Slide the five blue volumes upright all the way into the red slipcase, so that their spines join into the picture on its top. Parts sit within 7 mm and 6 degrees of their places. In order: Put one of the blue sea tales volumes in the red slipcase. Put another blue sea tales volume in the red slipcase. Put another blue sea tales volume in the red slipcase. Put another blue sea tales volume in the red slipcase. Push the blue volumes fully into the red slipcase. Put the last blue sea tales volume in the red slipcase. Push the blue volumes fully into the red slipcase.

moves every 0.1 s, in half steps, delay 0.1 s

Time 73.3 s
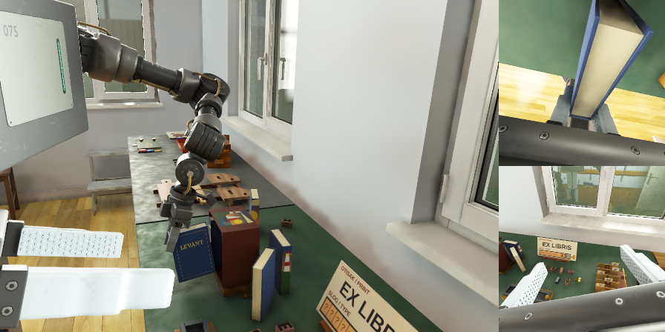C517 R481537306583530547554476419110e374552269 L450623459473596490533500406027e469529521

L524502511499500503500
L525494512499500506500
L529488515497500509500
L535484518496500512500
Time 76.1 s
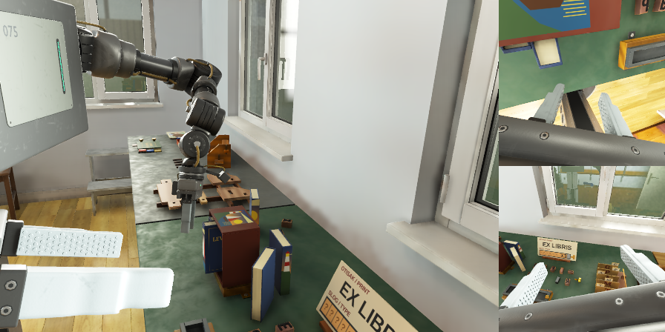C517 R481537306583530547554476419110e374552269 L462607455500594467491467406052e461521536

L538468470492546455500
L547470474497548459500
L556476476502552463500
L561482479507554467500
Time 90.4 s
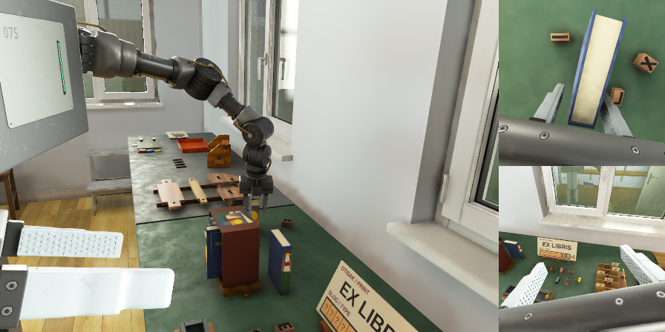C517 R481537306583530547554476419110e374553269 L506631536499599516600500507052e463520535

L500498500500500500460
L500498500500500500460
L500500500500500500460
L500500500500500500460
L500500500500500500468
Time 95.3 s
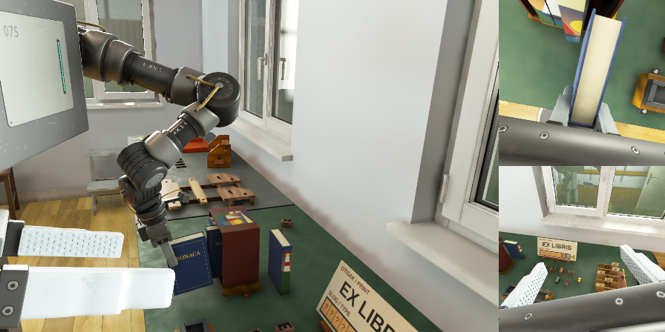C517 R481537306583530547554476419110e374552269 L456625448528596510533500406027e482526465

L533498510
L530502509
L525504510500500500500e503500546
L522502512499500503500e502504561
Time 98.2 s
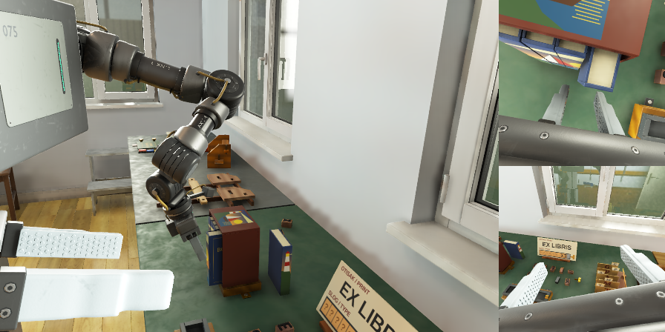C517 R481537306583530547554476419110e374552269 L470625456537592513533500406038e482527479

L517502522e501498483
L529500515
L533500514
L529500512e498494544
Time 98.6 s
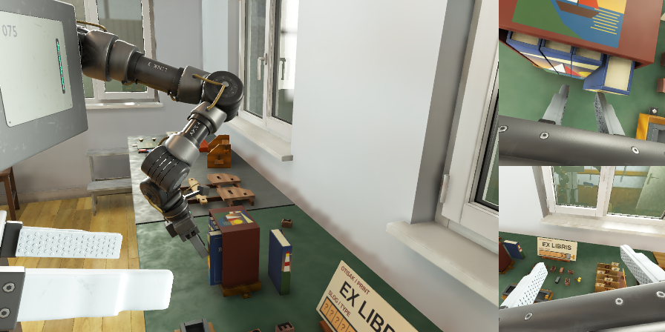C517 R481537306583530547554476419110e374552269 L473625460543589515533500406038e483525480

L520500509e497500535
L512500504
hold
hold
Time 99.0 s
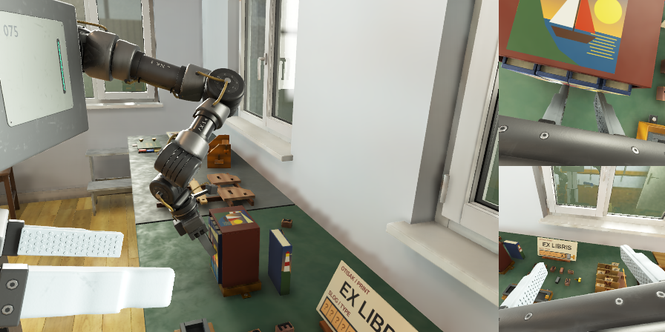C517 R481537306583530547554476419110e374552269 L477625462543589515533500406038e482525485

hold
hold
L494494494496496498514
L488488482490490499500
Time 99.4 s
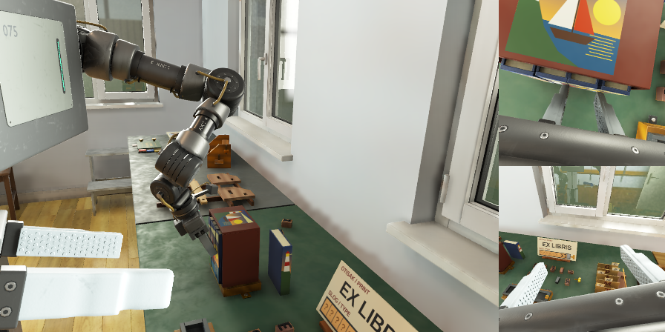C517 R481537306583530547554476419110e374552269 L477625462543589515534500406038e482525485

L490486456477480498500
L504488433466470496500
L519494423459462496500
L535496422457456497500
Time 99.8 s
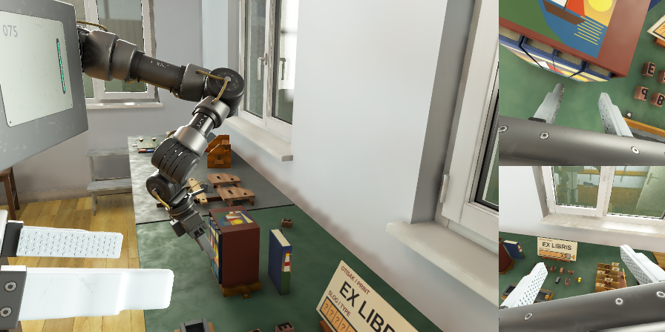C517 R481537306583530547554476419110e374552269 L477623450543590505551480416052e482525484

L551492436462452496500e500496514
L564486448469448496500
L577476471480444499500
L585470495491442501500
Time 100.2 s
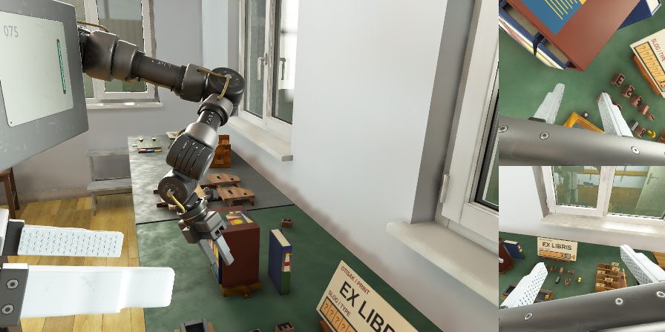C517 R481537306583530547554476419110e374552269 L489620440544590501575464445052e483524485

L594468515497440502500
L600472528499438506500
L602478539495440510500
L598484541491444515500e503478512
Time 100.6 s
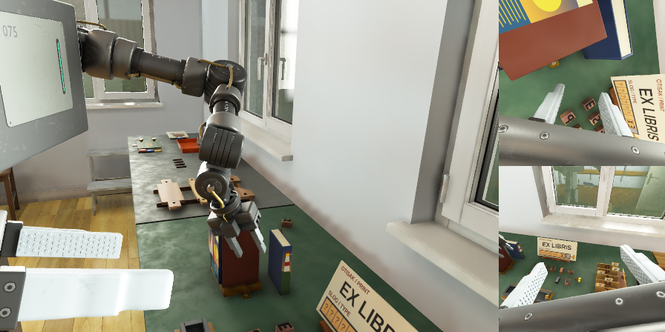C517 R481537306583530547554476419110e374552269 L508615444537592517592466481052e484519484

L584486545484450523500e501478528
L570486545475456528500
L548490545471462533500
L530494538470470531500
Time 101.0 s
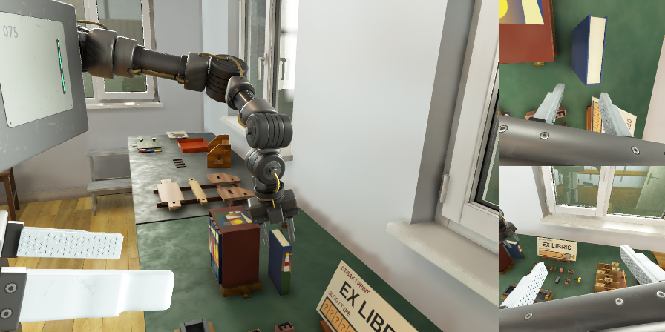C517 R481537306583530547554476419110e374552269 L523612453514598511598485516052e484516490

L515504526478478524500
L505512516485486514500
L501512504493492507500
hold
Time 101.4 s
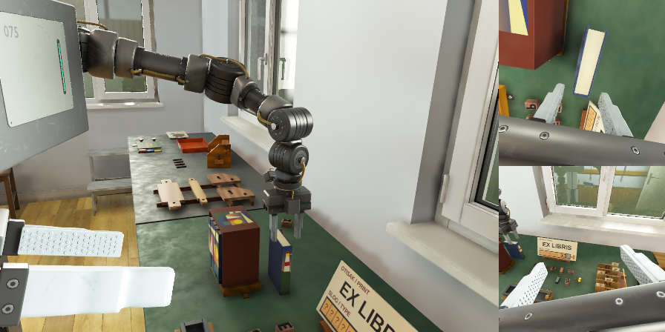C517 R481537306583530547554476419110e374552269 L525614457501600500596499528052e483518493

hold
hold
hold
L500512500
L500524500501502502500
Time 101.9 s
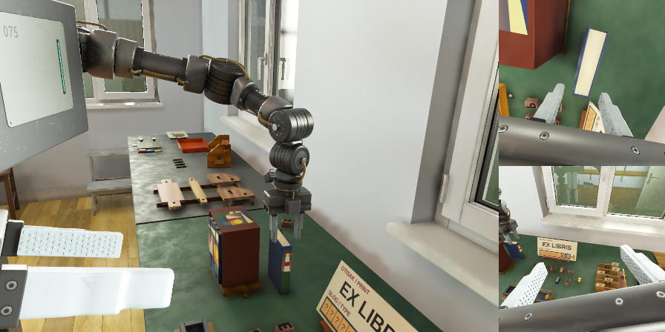C517 R481537306583530547554476419110e374552269 L525614457501600500596499528052e483518493

L500538500
L501544502
L499550503
L498548501
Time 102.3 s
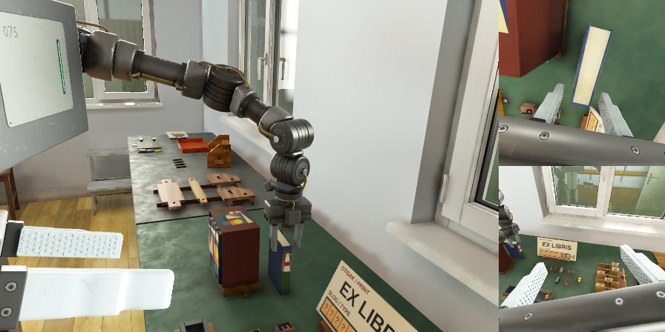C517 R481537306583530547554476419110e374552269 L525623457500600500596500527052e482524489

L500536500
L500524500
L500512500
hold
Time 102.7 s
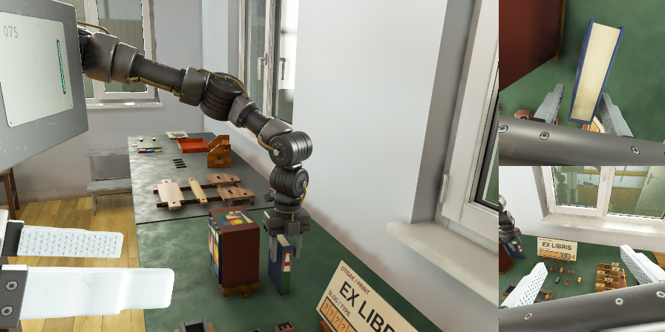C517 R481537306583530547554476419110e374552269 L524629457500600500596500527052e482528486

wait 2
L501500502500500500460
L501500502500500500460
L500500500500500500460
hold
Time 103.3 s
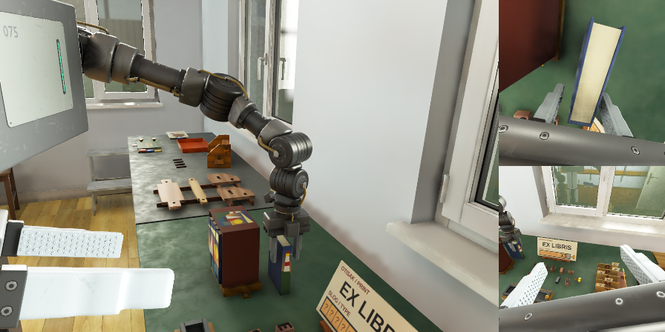C517 R481537306583530547554476419110e374552269 L525629457500600500596500527051e482528486

L500498500500500500463
hold
L501492504
L499480510503502498500
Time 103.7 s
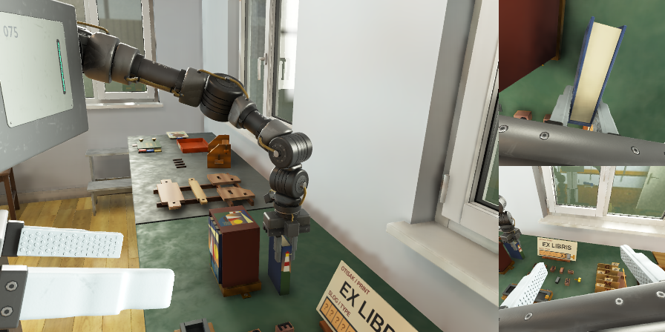C517 R481537306583530547554476419110e374552269 L525629457500600500596500527027e482528487

L500466529511508495500
L498454552522518490500
L497446583532526486500e505446547
L491446604540532484500e502442551
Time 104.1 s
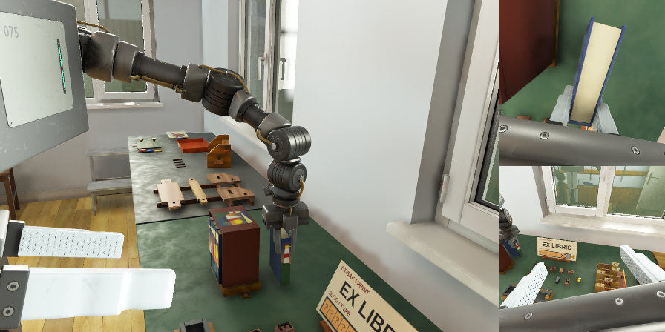C517 R481537306583530547554476419110e374552269 L525622464505599510598493519027e482521494

L484448618543536486500
L476454621544538488500
L464460617541538493500
L446464607534538497500
